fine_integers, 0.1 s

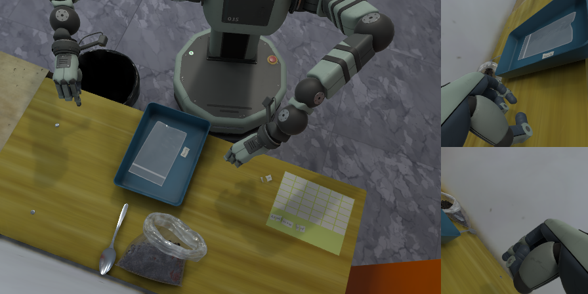R 488 -423 847, 62 13 -77, 77 7 63, 0, tips 18 37 68, 14 40 104, 5 37 62, -8 34 56. L 576 -7 770, 4 -9 -99, -49 86 -10, 8, tips 14 -24 90, 15 -55 91, 5 -36 63, -8 -34 55. Camera 890 -102 1715, -34 5 -94, -5 100 7
48779,-42270,84658,17568,19673,7604,0,1758,3723,6753,1449,3983,10448,476,3701,6236,-835,3367,5557,57592,-741,77038,-7977,30178,-1590,838,1445,-2438,9037,1456,-5452,9143,514,-3619,6261,-832,-3382,5520

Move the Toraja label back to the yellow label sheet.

48772,-42270,84647,17569,19670,7603,0,1755,3735,6751,1430,3975,10480,477,3701,6227,-849,3351,5585,58750,2319,75965,-6223,30508,-1161,836,1448,-2460,9041,1449,-5457,9137,476,-3641,6230,-835,-3334,5455
